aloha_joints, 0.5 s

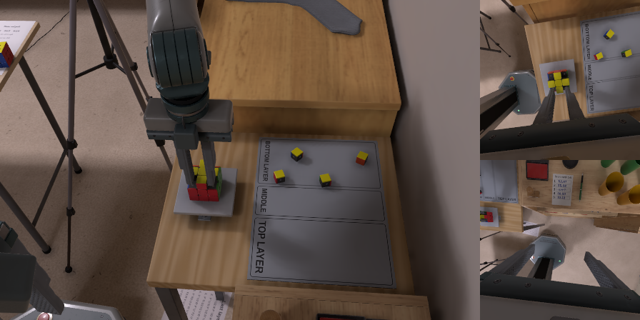R joints 100 36 -78 131 -72 98 -83, 422 -131 1196, 0 0 -100, 0 -100 0, 128. L joints 75 57 -91 127 -105 84 -14, 464 276 961, 0 0 -100, 100 8 0, 26. Torso joints 814. Base. Camera 648 -196 1603, -14 62 -77, 98 17 -5
[1.316, 0.995, -1.589, 2.223, -1.825, 1.473, -0.249, 0.20, 1.750, 0.628, -1.365, 2.289, -1.256, 1.706, -1.444, 1.00, 0.814, 0.000, 0.000, 0.000]

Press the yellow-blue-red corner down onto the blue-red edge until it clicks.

[1.339, 1.021, -1.553, 1.973, -1.753, 1.454, -0.329, 0.20, 1.748, 0.628, -1.367, 2.289, -1.259, 1.705, -1.444, 1.00, 0.816, 0.000, 0.000, 0.000]
